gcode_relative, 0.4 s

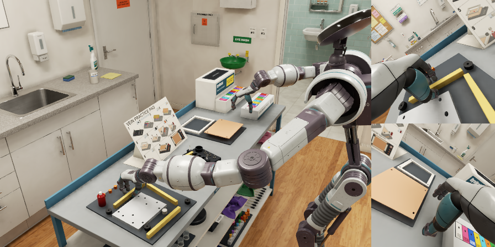R 632 -272 131, 0 0 -100, 100 -1 0, 100, tips 22 -2 153, 30 119 155, 6 119 154. L 799 693 37, 22 -1 -97, -97 5 -23, 25, tips 22 -35 153, 33 -81 155, 9 -81 154. Base. Camera -118 1633 1023, 48 -76 -44, -85 -52 -3

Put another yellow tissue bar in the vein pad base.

T1 G91 G1 X0.0 Y0.0 Z0.0 A0.0 B0.0 C0.0 S100.1
T2 G91 G1 X-0.3 Y0.1 Z-0.7 A0.0 B0.0 C0.0 S14.9
T2 M100 (thumb) 0.0 -6.4 0.5
T2 M100 (index) 0.1 6.6 0.1
T2 M100 (middle) 0.0 5.4 0.3
